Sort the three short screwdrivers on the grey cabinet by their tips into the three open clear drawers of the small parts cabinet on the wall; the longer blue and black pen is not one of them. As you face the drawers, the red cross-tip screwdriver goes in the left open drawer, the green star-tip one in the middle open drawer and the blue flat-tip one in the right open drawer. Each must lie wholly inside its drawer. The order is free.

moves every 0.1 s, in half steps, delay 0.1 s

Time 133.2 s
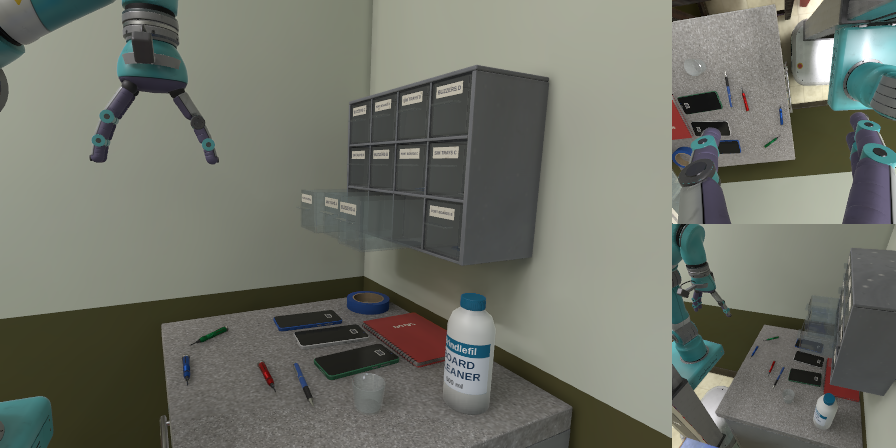C508 R446498372500600500407500464106t500437622i510562623m490562623e393480363

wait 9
R500502502500496500500t500501500i500499500m500499500
R499512508498482502500t500509500i500491500m500491500
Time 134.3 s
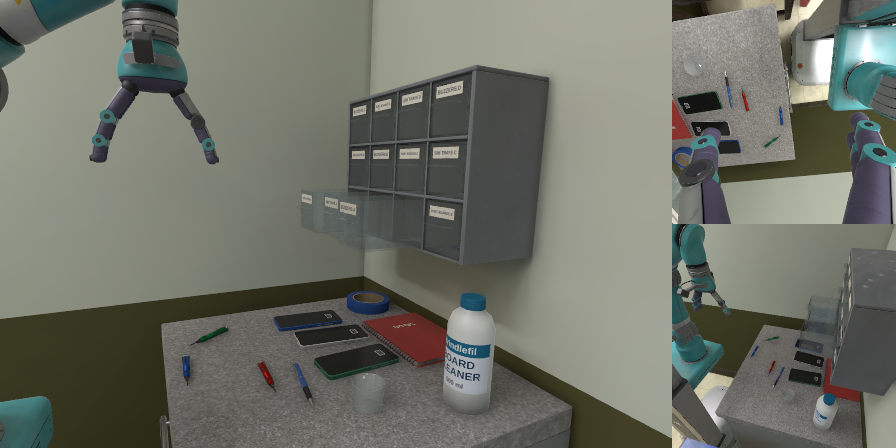C508 R446498372500600500407500464106t500437622i510562623m490562623e393480363

R497522517499464504500t500512500i500488500m500488500
R496534525499446506500t500511499i500489499m500489499
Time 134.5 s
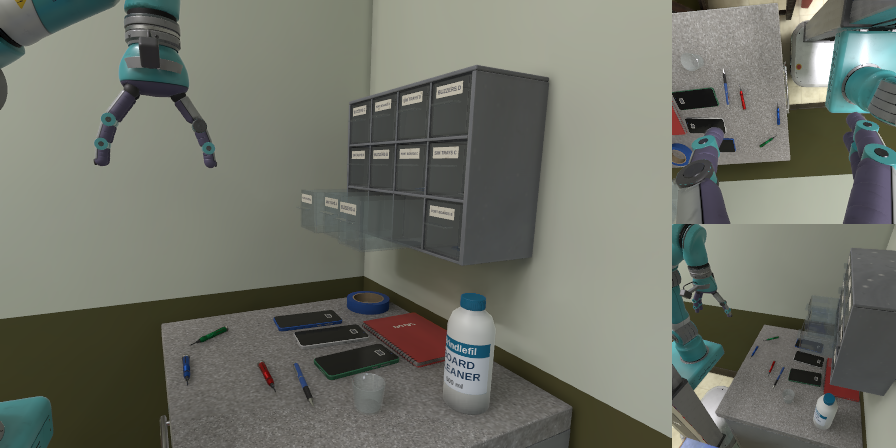C508 R446500374499600499412499452096t500444623i510554624m490554624e392479363

R495544531499434508500t500508499i500490499m500490499
R493554535501426508500t500507500i500489497m500489497
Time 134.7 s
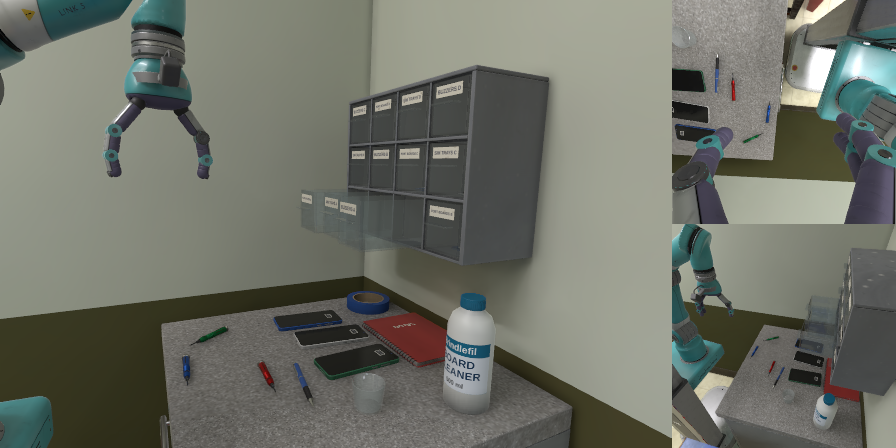C508 R445505377496600498426496433084t500450622i510548623m490548623e391479363

R492560538501424506500t500506500i500488492m500488492
R490564542503422504500t500506498i500486487m500486487
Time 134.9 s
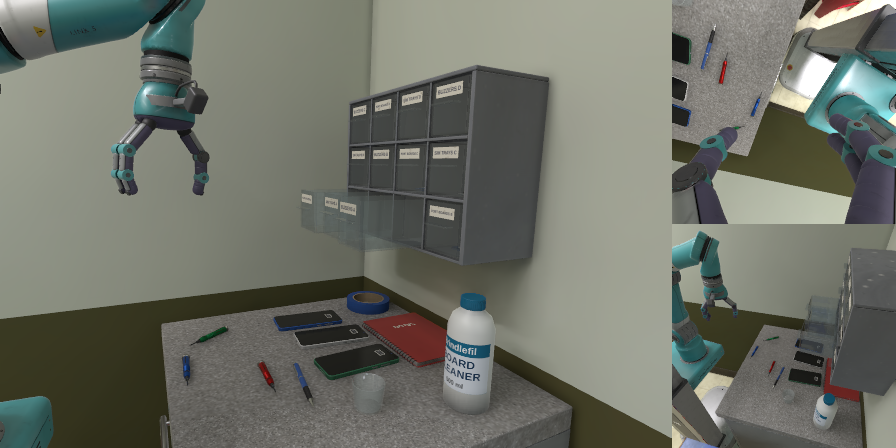C508 R444511381494600497448494415072t500454622i510540620m490540620e389479364

R491568544505420503500t500507496i500488489m500488489
R491572544505420503500t500508493i500489493m500489493
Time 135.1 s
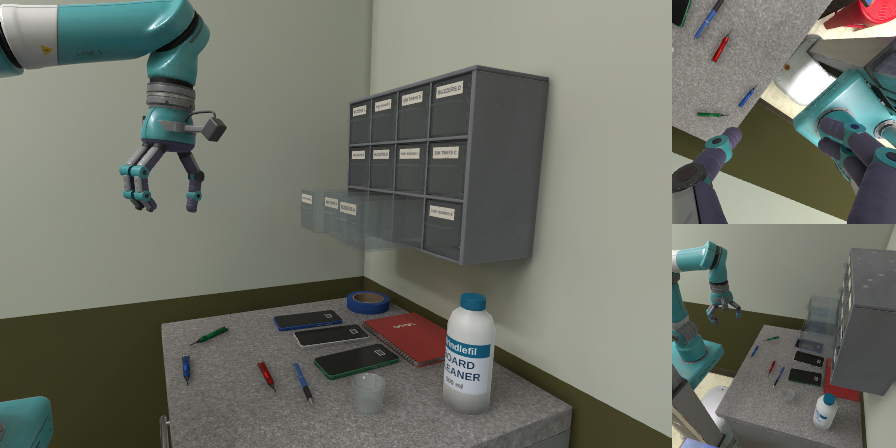C508 R443517385494600496468495405062t500456621i510533614m490533614e388479364

R489576546505420503500t500509490i500490497m500490497
R489578546507420503500t500511490i500490499m500490499
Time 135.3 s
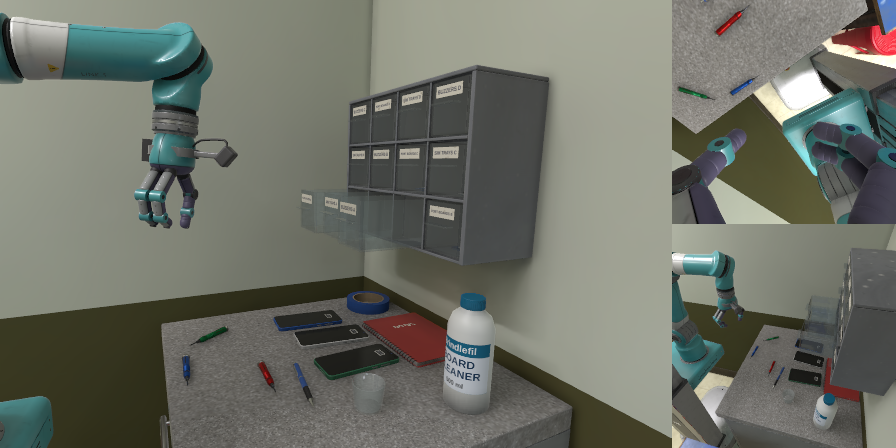C508 R442525389493600496497495400051t500462617i510527610m490527610e387479364

R489580546507420503500t500509493i500495500m500495500
R487580547506420501500t500507496i500495500m500495500
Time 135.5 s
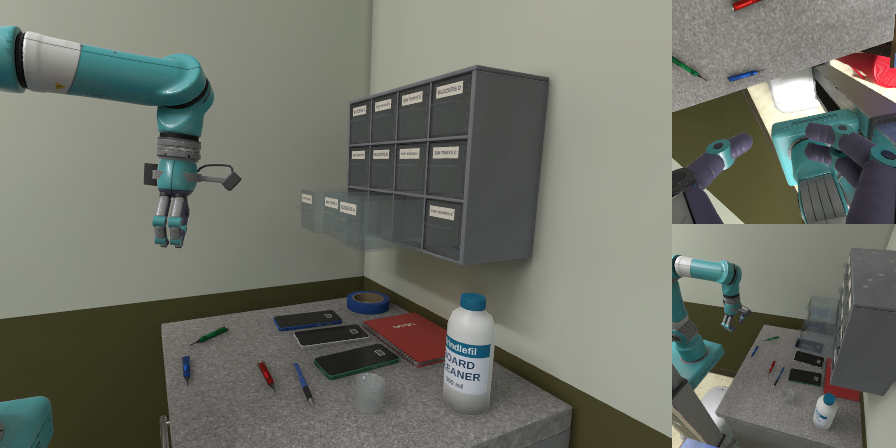C508 R441533394493600496526498403038t500469611i510522609m490522609e387479365

R487580549508420501500t500505499
R487580547508420501500t500506500
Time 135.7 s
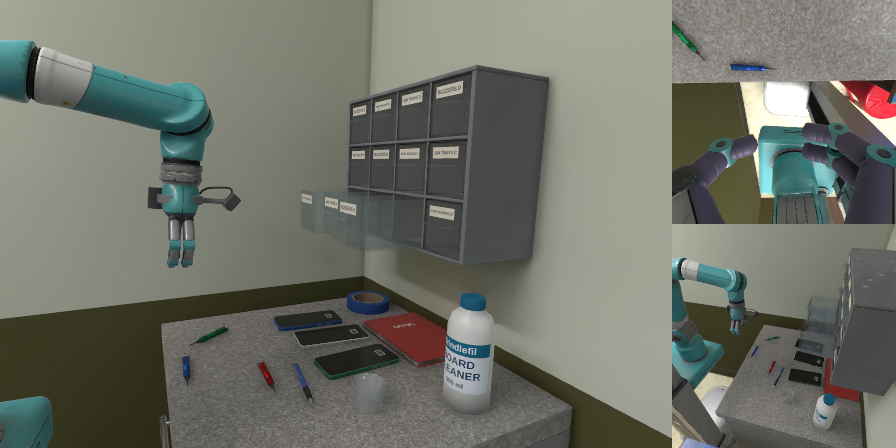C508 R439542399494600496553500415032t500473608i510520609m490520609e387479366

R487580547508418499500t500505500i500500499m500500499
R487576545508420499500t500506499i500498499m500498499
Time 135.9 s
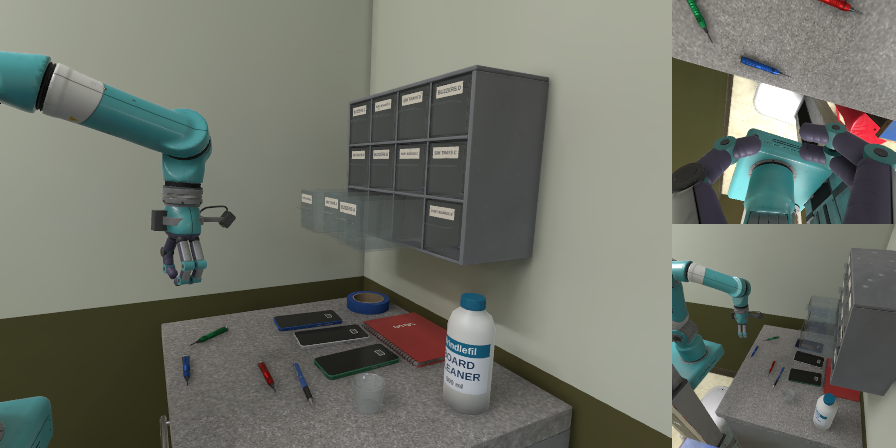C508 R438553406495600497581502441027t500477609i510518609m490518609e389479369

R486574543506420499500t500503500i500499500m500499500
R488572542506422497500t500502498i500497499m500497499
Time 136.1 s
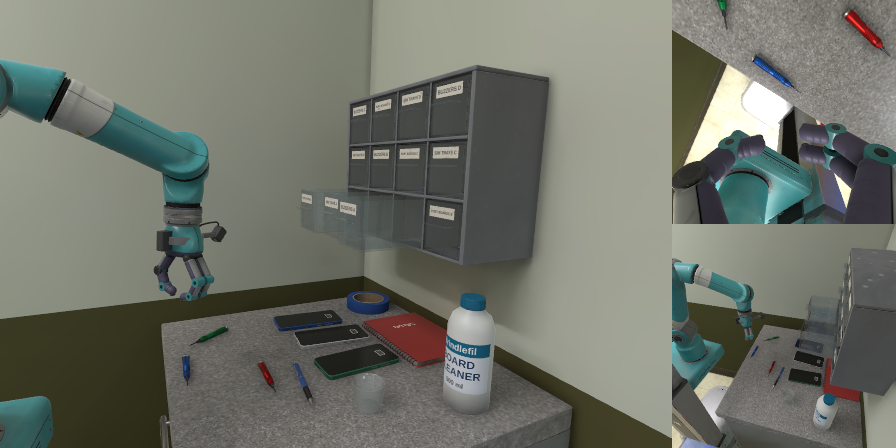C508 R436559409495600497591503460024t500479608i510518609m490518609e390480371

R488568540506424497500t500502500i500500501m500500501
R489562536506430497500i500499500m500499500
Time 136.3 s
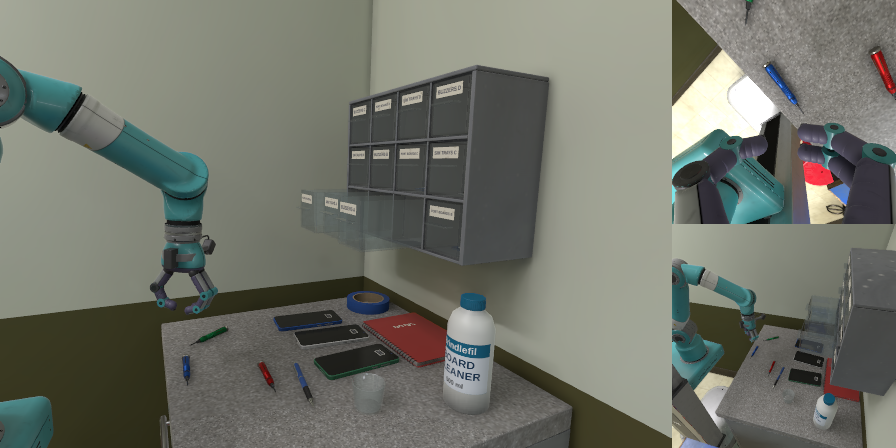C508 R435566414497600497599503487022t500480607i510517608m490517608e392481374

R491556532506436497500i500501501m500501501
R492546526504444497500
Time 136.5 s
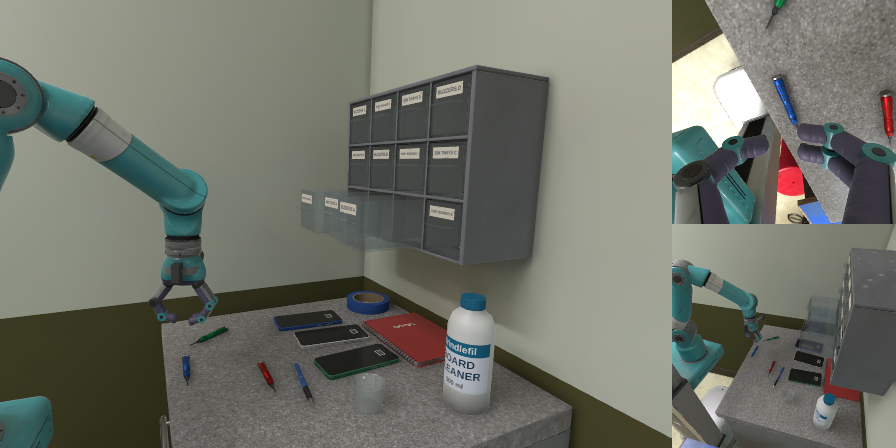C508 R434574418499600499598501519021t500481608i510517609m490517609e395483379

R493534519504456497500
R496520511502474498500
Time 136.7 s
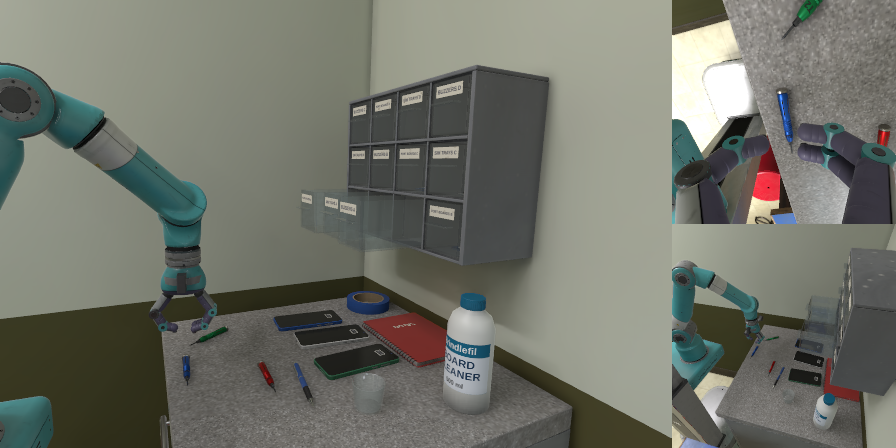C508 R433577420499600499595501532021t500481608i510517609m490517609e396483380

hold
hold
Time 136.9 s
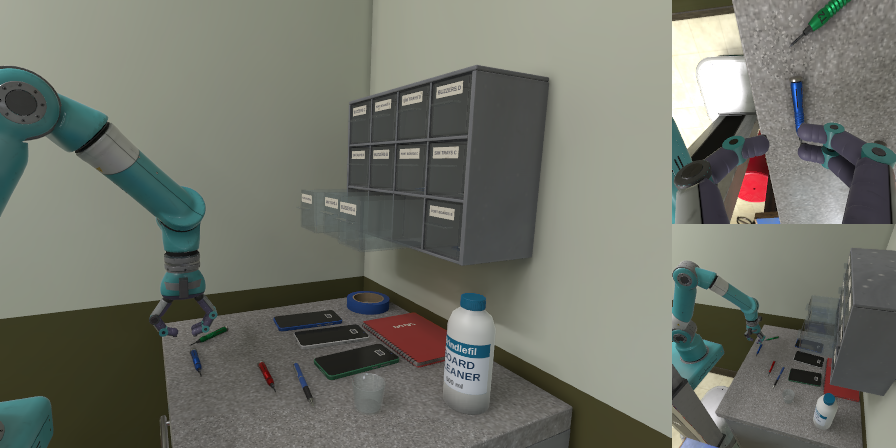C508 R433579421500600500592500539021t500481608i510517609m490517609e396484382

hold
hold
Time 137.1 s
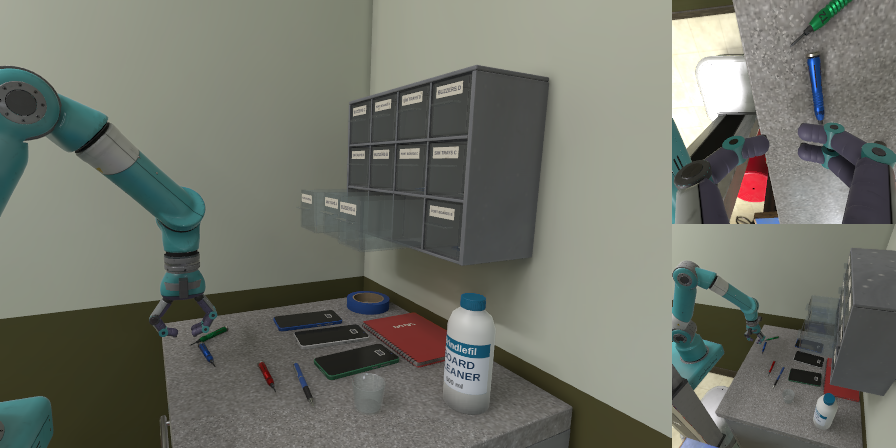C508 R433579421500600500592500539021t500481608i510517609m490517609e396484382

R502500516500496500500
R505500534500490500500
R507502543500486500500
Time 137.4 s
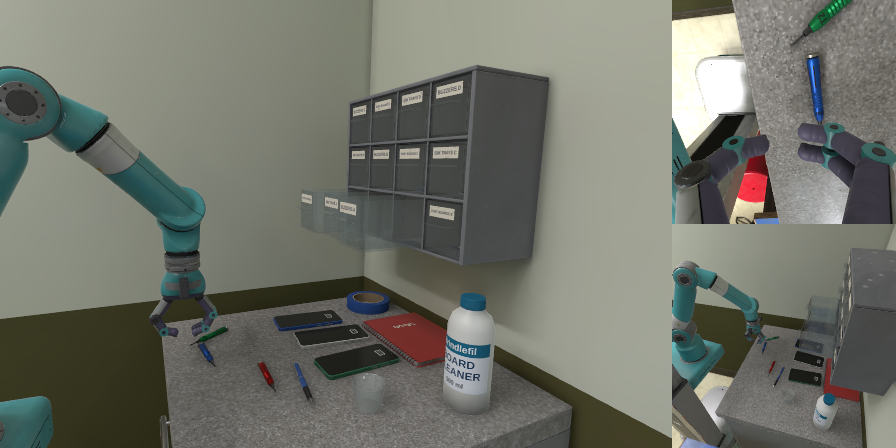C508 R433579423500600500591500541021t500481608i510517609m490517609e397485384

R509502545500484500500
R509500543502484500500
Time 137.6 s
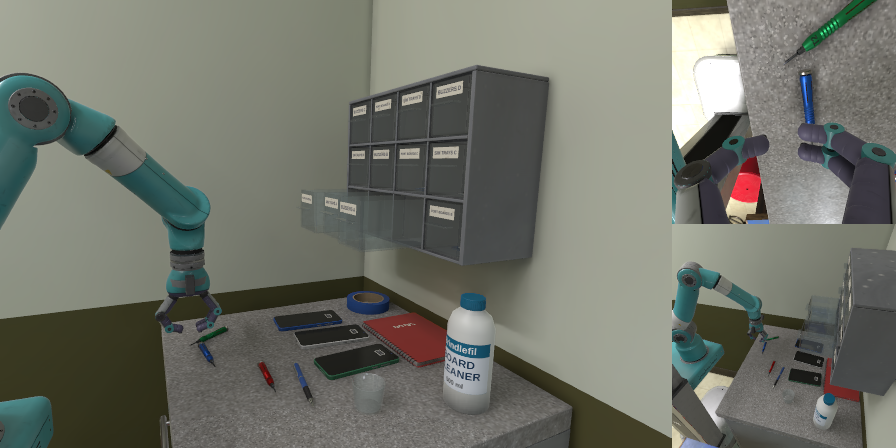C508 R434579428500600500589500546021t500481608i510517609m490517609e399487387

R508500537502486500500
R504500524
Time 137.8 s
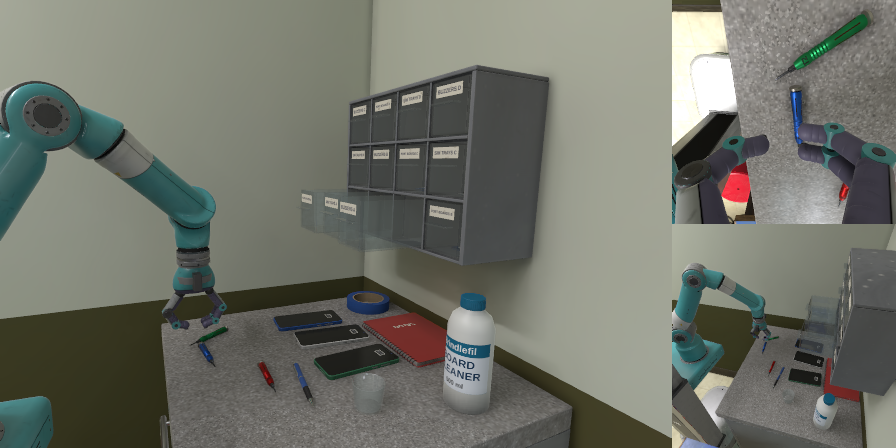C508 R435579431500600500587500550021t500481608i510517609m490517609e399487388

hold
hold
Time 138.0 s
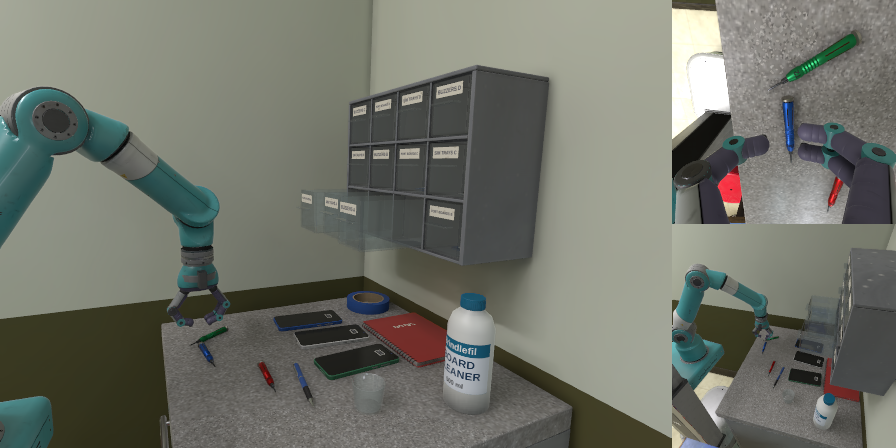C508 R435579434500600500585500553021t500481608i510517609m490517609e400488390

hold
R501520504500498500500
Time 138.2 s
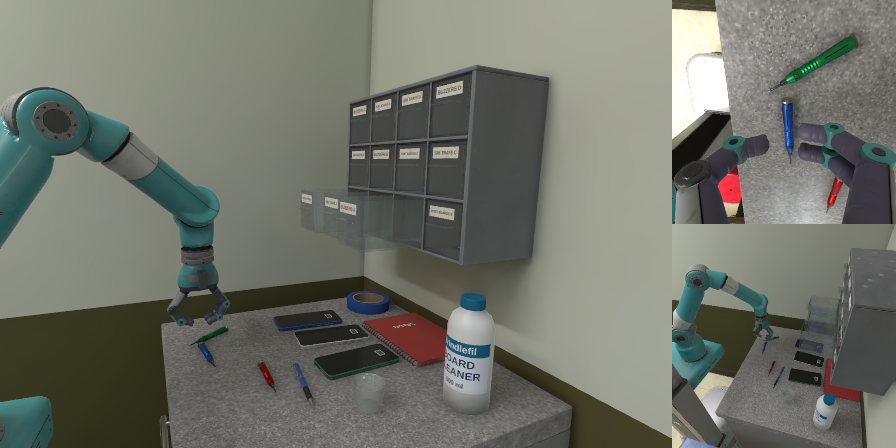C508 R435579434500600500585500553021t500481608i510517609m490517609e400488390

R503542506
R503554508500498500500
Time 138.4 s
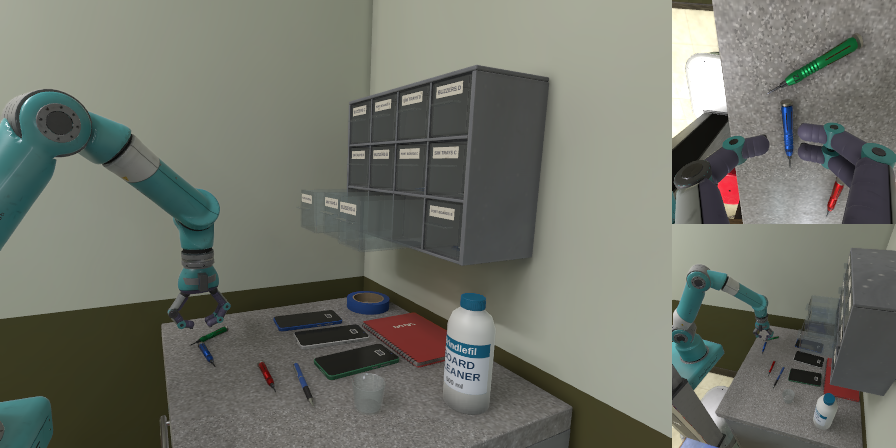C508 R435582435500600500585500553021t500481608i510517609m490517609e400489390

R503554506500498500500
R500544502
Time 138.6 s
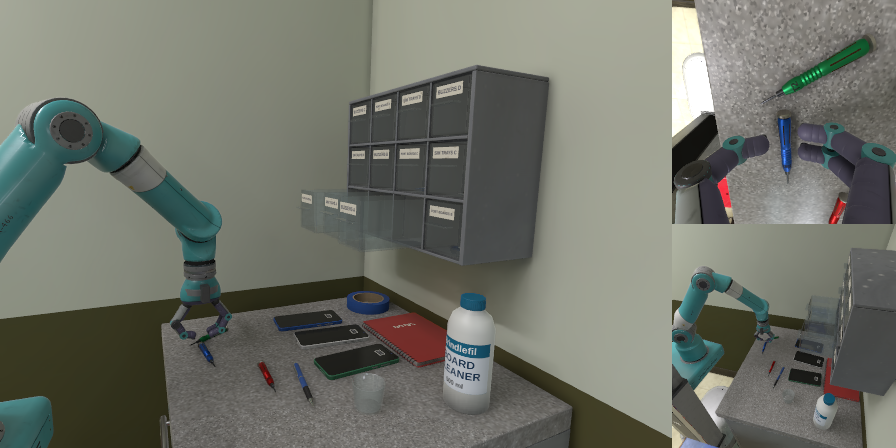C508 R435588435500600500584500554021t500481608i510517609m490517609e402491393

R500530500
R500514500
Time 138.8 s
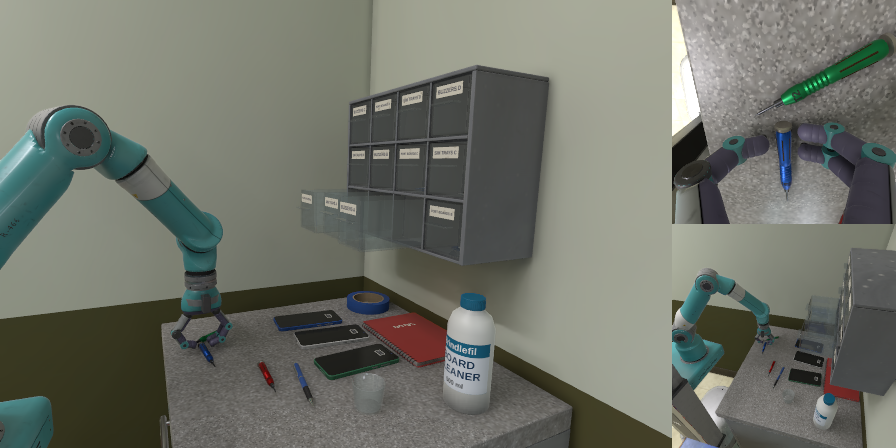C508 R435593435500600500584500554021t500481608i510517609m490517609e404493396

hold
hold
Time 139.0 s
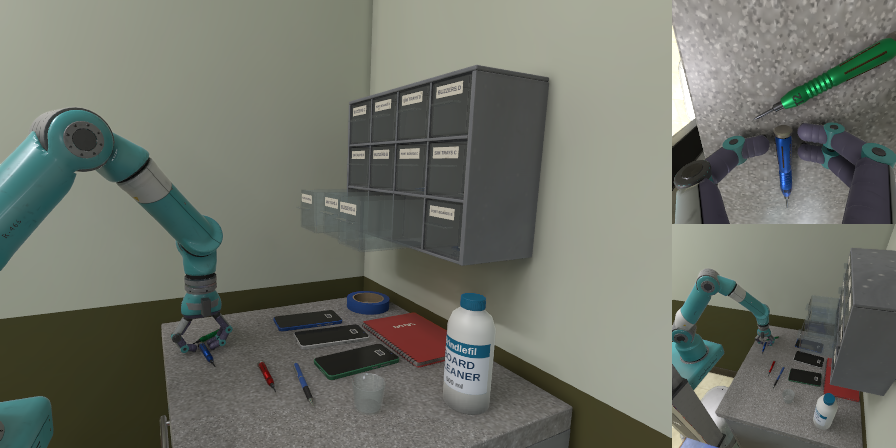C508 R435593435500600500584500554021t500481608i510517609m490517609e405494396

hold
R500500500t500505500i500495500m500495500
R500502500
Ri500495500m500495500
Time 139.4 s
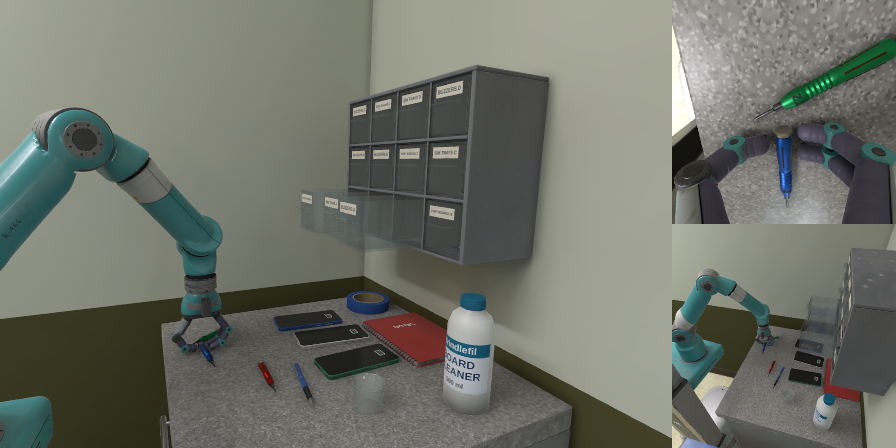C508 R435593436500600500584500554020t500482608i510517609m490517609e405494396

R500502500t500503500i500495500m500495500
Rt500503500i500495500m500495500
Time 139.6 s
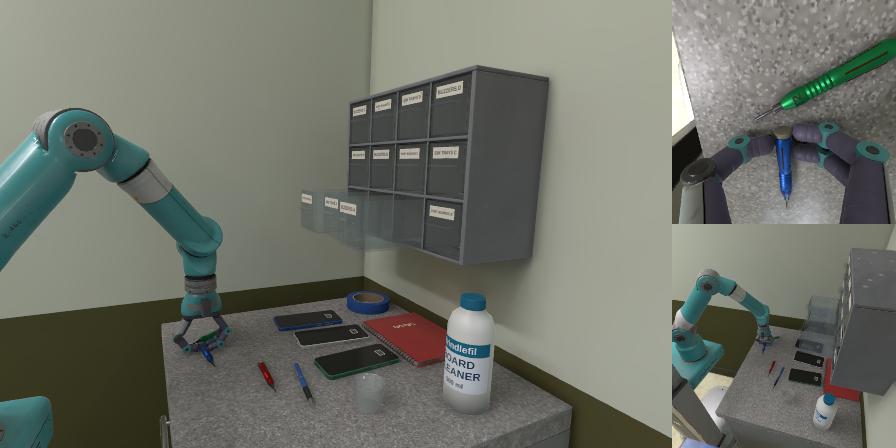C508 R435594436500600500584500554012t500486608i510513609m490513609e405494396

Rt500498500i500495500m500499500
Rt500500499i500499499m500499499
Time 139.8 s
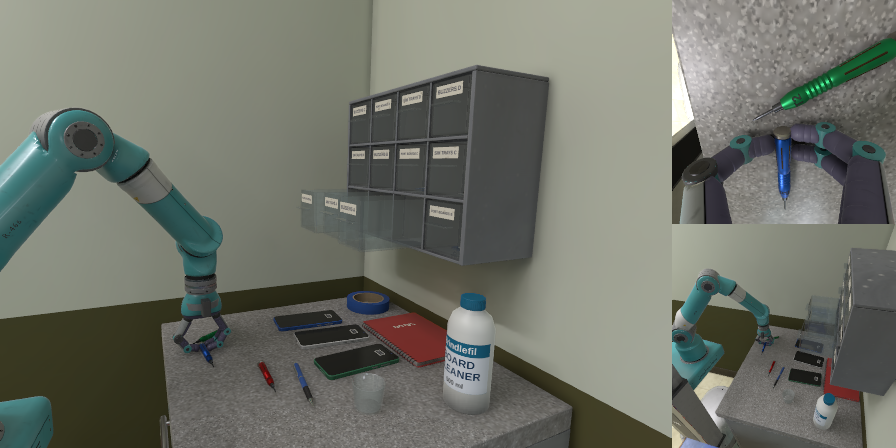C508 R436594436500600500584500554010t500486609i510511610m490511610e405494396

Rt500504497i500497498m500496498
Rt500509495i500495496m500494496
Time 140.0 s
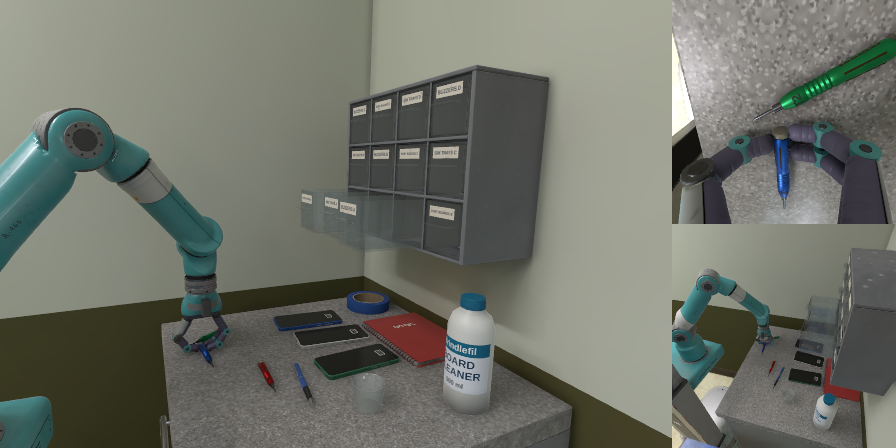C508 R436594436500600500584500554011t500485608i510510610m490511609e405494396

Rt500509495m500493496
Rt500509496i500493497m500493497
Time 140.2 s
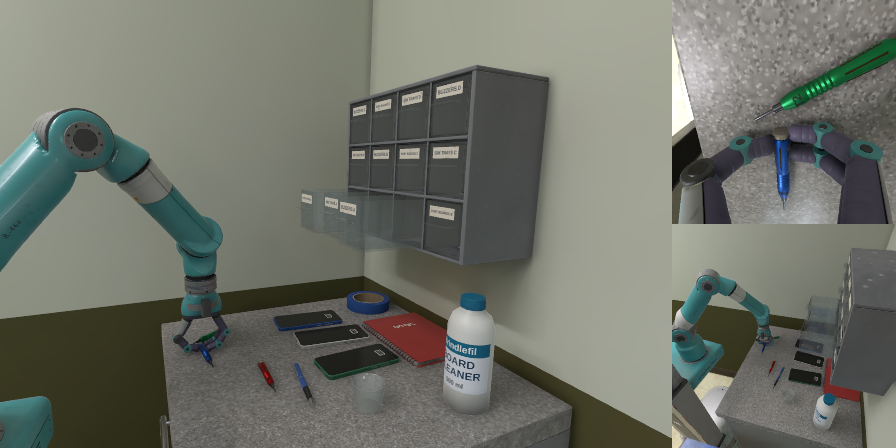C508 R435594435500600500584500554008t500487607i510509608m490510608e405494396

Rt500508497
R500498500t500507497
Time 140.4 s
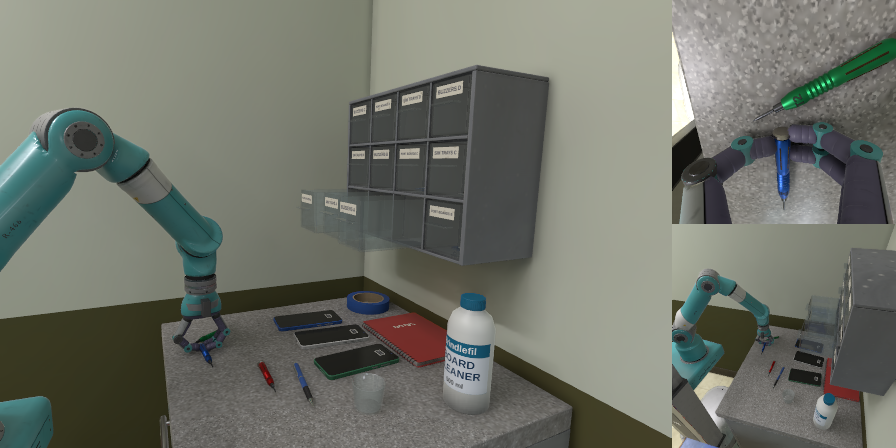C508 R435594435500600500584500554007t500488607i510509608m490510609e405494396

R500484500m500492496
R502466500
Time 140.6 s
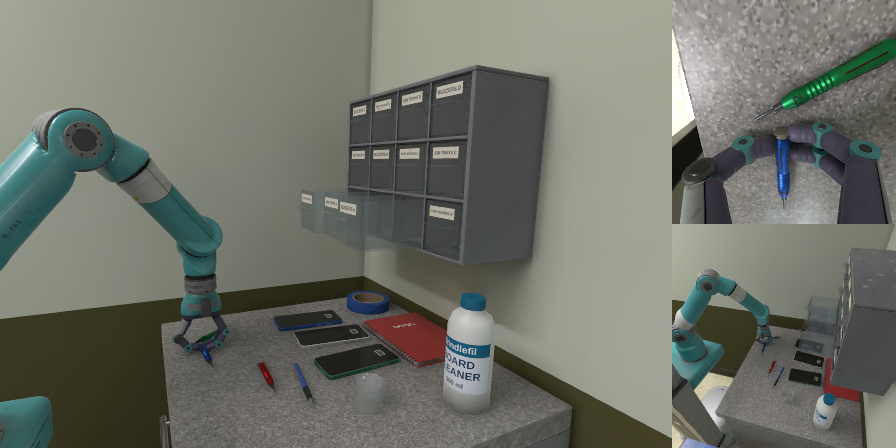C508 R435593435500600500584500554007t500488607i510509609m490510609e405494396

R514446500503508495500t500509495i500492496
R530430497507518493500
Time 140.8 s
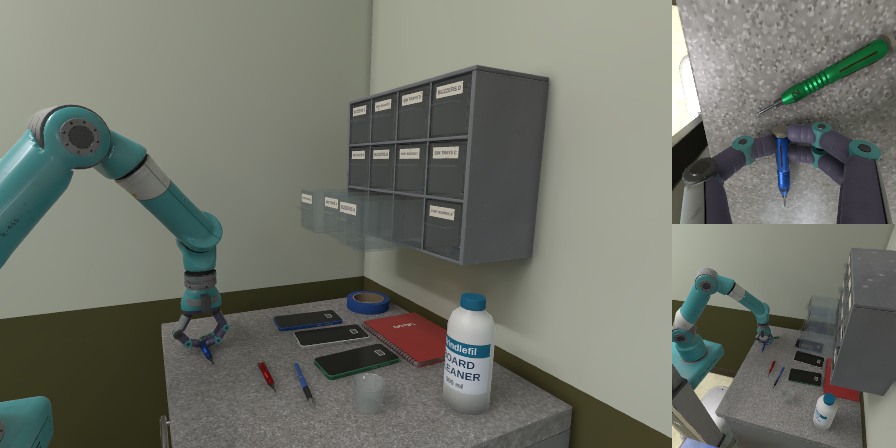C508 R435590435500600500584500554006t500488608i510509609m490509609e404492395

R544416495512528488500
R552410494514534486500
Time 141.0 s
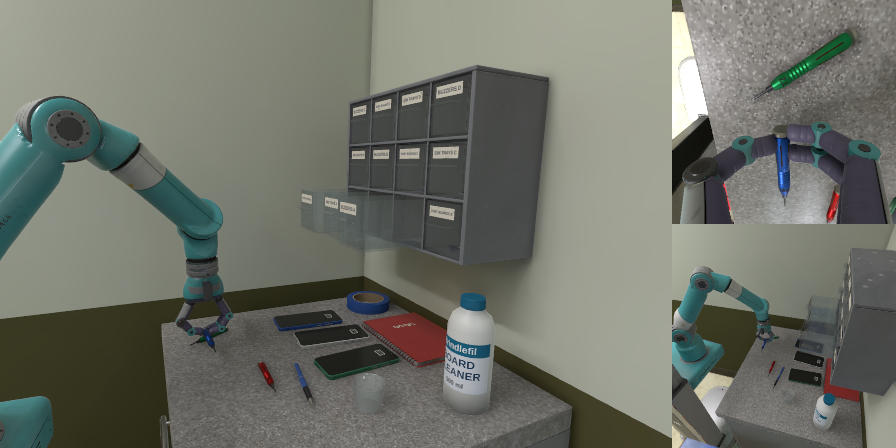C508 R438583435503600503587496549006t500488608i510509609m490509609e402490391

R556406493518538485500
R560404493520540483500
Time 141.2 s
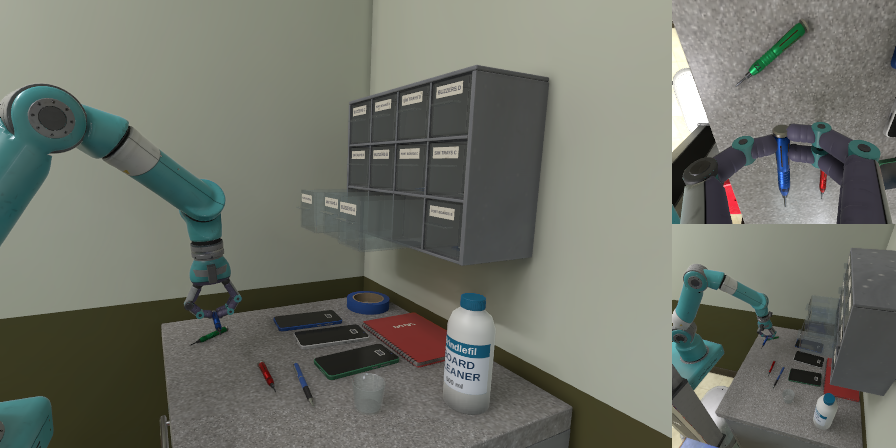C508 R444573435509599507592489537006t500488608i510509609m490509609e400487387

R562404493522542483500
R562404493524544482500
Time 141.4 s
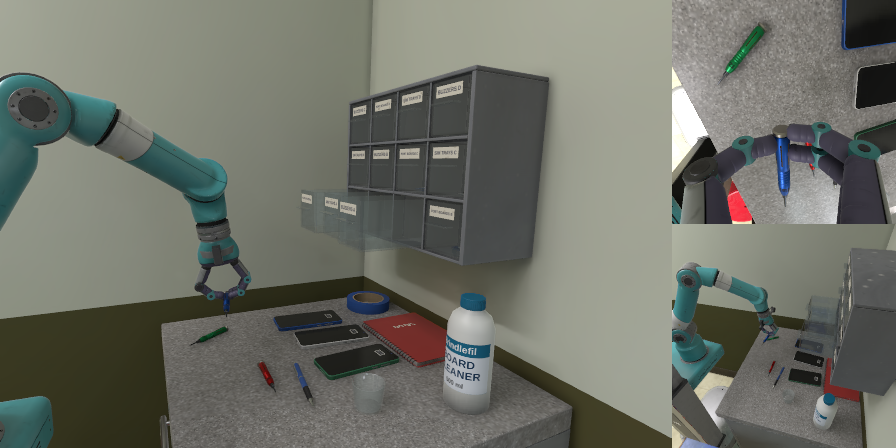C508 R452561434518597514596480518006t500488608i510509609m490509609e398484381

R564404494526546482500
R564406492528546484500
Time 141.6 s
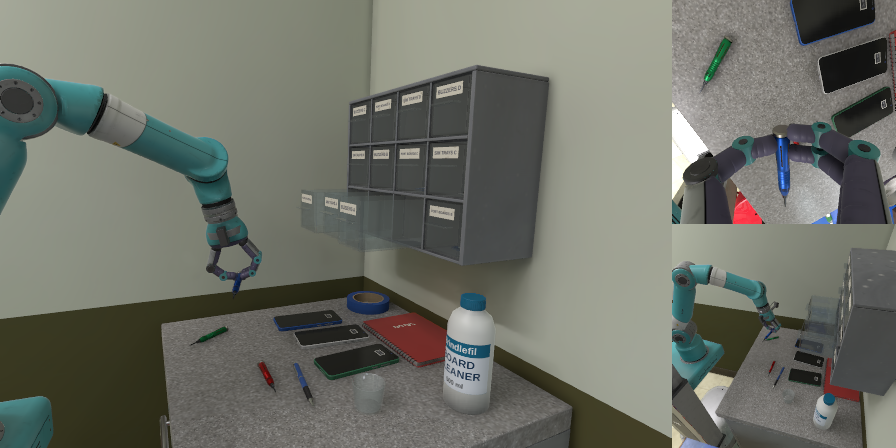C508 R457553434524595518597475505006t500488608i510509609m490509609e397483379

R564408492530544483500
R566408494532544483500
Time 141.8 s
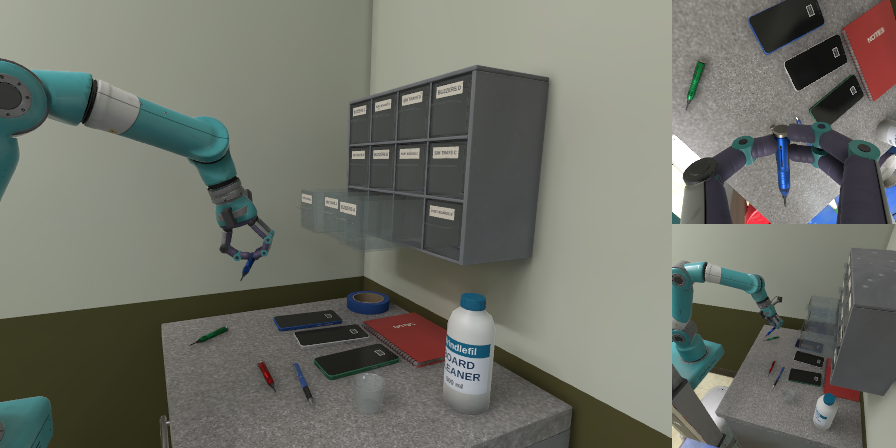C508 R466540433535591524593469481006t500488608i510509609m490509609e396482376

R566408494532544483500
R568408494534542483500
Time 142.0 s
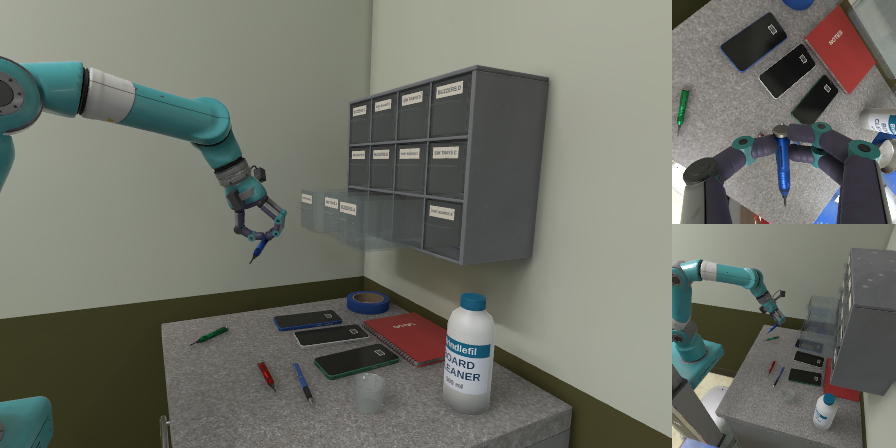C508 R471533432542587527589467467006t500488608i510509609m490509609e396482376

R568410494536540482500
R568412494538538484500
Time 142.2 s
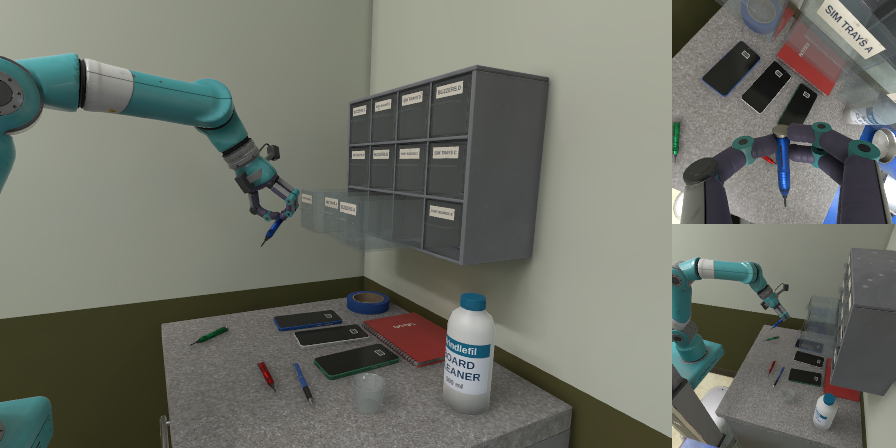C508 R480521432554579531578468446006t500488608i510509609m490509609e398482375

R570412493540538484500
R574414495540536482500
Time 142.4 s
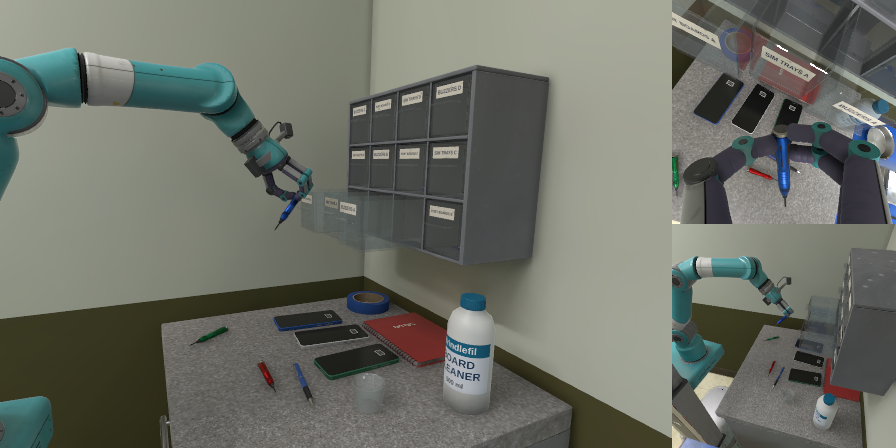C508 R488511431562571533568473432006t500488608i510509609m490509609e400483376

R574418497539532480500
R576422496539528480500
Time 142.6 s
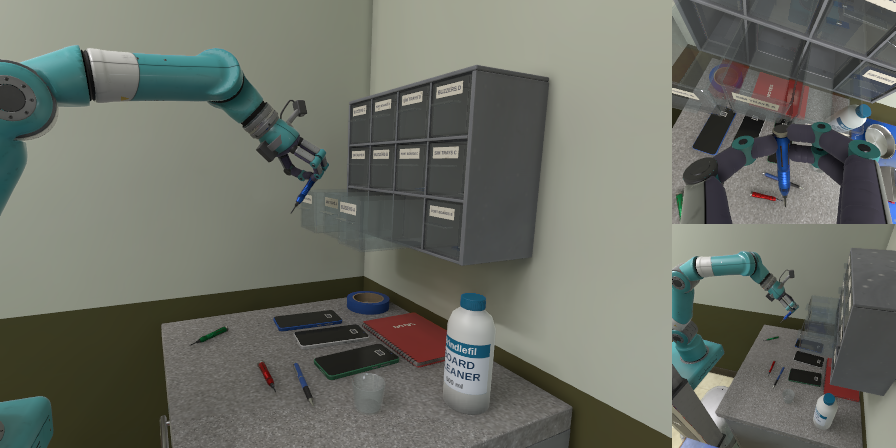C508 R494504431568564534559478423006t500488608i510509609m490509609e402484376

R577434498539524480500
R575446501537522480500
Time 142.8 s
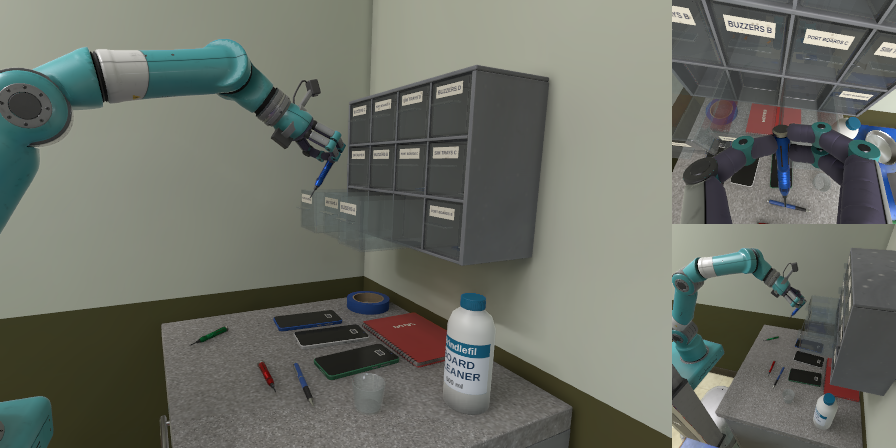C508 R504494430578552535547489413006t500488608i510509609m490509609e408488379

R569466503531518481500
R559482505526512482500
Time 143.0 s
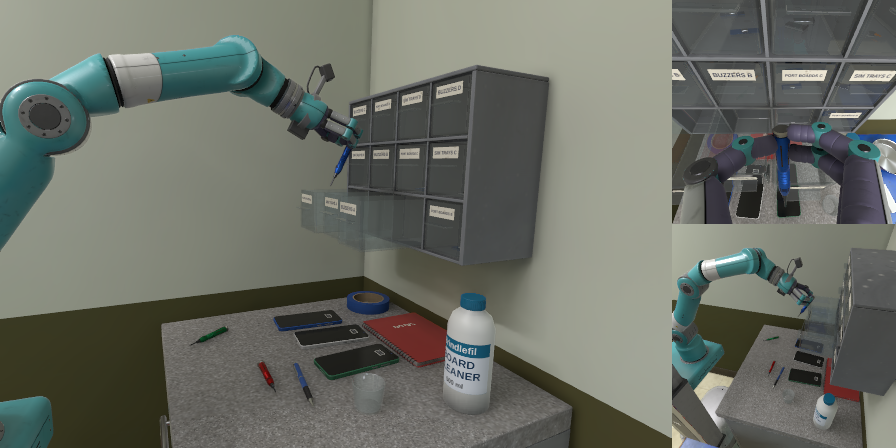C508 R512488430584542535540498408006t500488608i510509609m490509609e413491380

R535492505514506488500
hold
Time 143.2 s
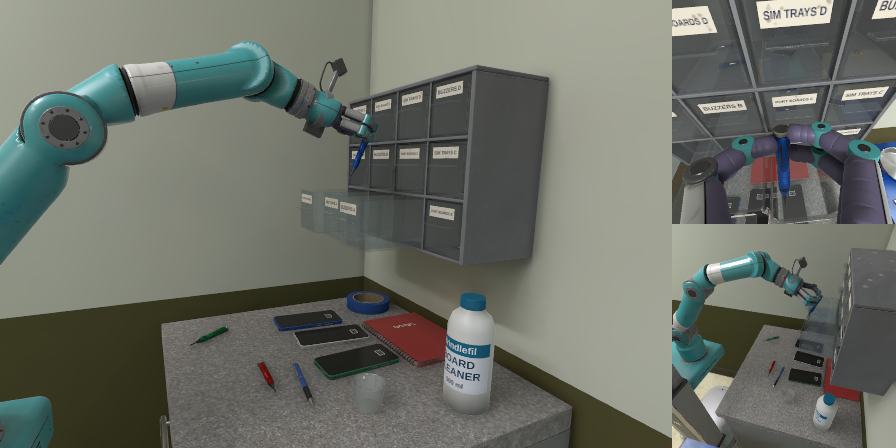C508 R516487431586536535537502407006t500488608i510509609m490509609e414492381

R500500500
hold
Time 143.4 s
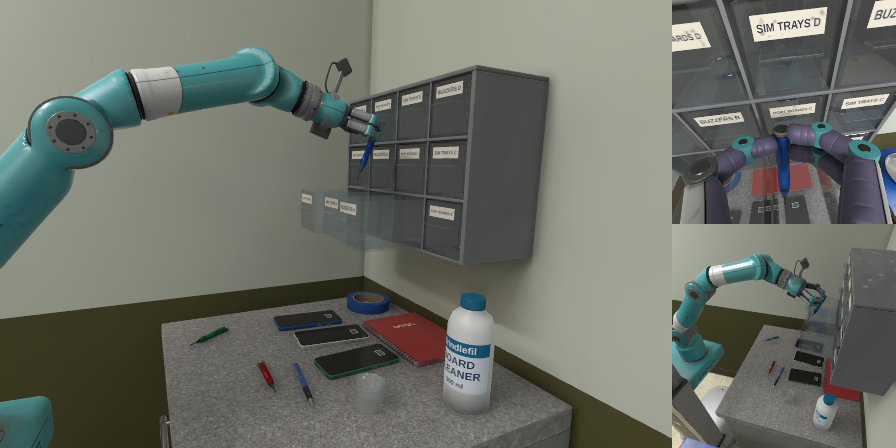C508 R518487431587533535536504407006t500488608i510509609m490509609e415492381

hold
hold
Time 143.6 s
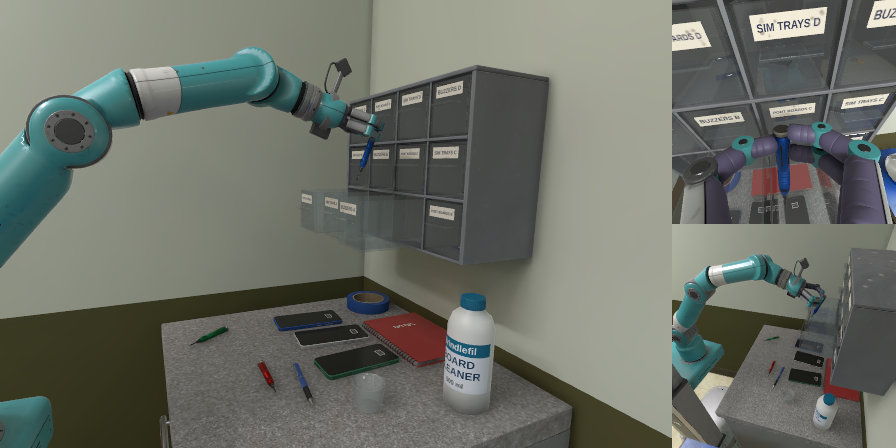C508 R518487431587533535536503407006t500488608i510509609m490509609e415492381

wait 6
Ri500492494m500493497
hold
hold
